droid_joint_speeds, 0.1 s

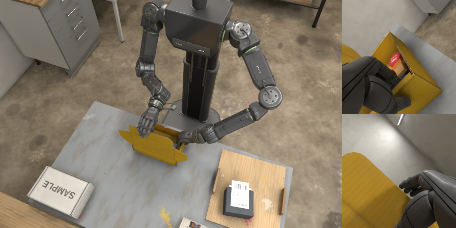R joints 22 6 -40 107 -41 -48 49, 595 -3 1125, 80 6 -60, 59 9 80, 81, tips 12 -11 103, 18 89 104, 3 89 105, -10 90 102, -24 87 86. L joints 67 47 -101 92 116 -29 -73, 478 115 918, 14 -13 -98, -3 99 -14, 4, tips 13 -27 104, 18 -43 105, 4 -44 104, -10 -45 101, -23 -46 92. Torso joints 855. Base. Camera 1016 302 2109, -48 -22 -85, -40 91 -1

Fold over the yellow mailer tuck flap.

[-0.03, 0.06, -0.15, -0.39, -1.18, 0.45, 1.18, 0.01, 0.000, 0.000, 0.000, 0.000, 0.000, 0.000, 0.000, 0.000, 0.000, 0.000, 0.000, 0.000, 0.000, 0.000, 0.000, -0.04, -0.02, 0.01, -0.05, 0.02, 0.01, -0.05, 1.00, 0.000, 0.000, 0.000, 0.000, 0.000, 0.000, 0.000, 0.000, 0.000, 0.000, 0.000, 0.000, 0.000, 0.000, 0.000, 0.004, 0.000, 0.000, 0.00]
